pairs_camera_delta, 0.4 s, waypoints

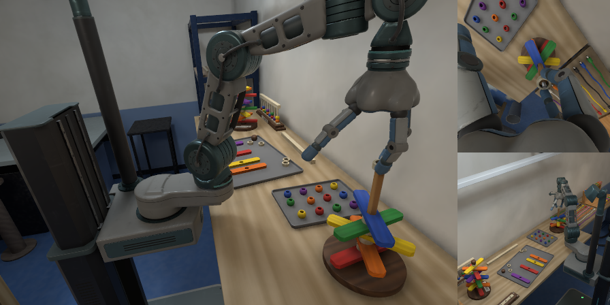R 272 5 469, 8 90 42, 13 41 -90, 140, tips 0 -126 136, 32 0 163, 0 32 163, -126 0 136. Base. Camera 498, -8 -91 -42

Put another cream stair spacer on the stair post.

position x=+4 y=+53 z=+25 rotation rx=-0.1 ry=+0.1 rz=-0.2 grip=-3 thumb thumb_x=+0 thumb_y=+1 thumb_z=+0 index index_x=-3 index_y=+0 index_z=-1 middle middle_x=+0 middle_y=-3 middle_z=-1 | base forward=+0 left=+0 turn_left=+0.0
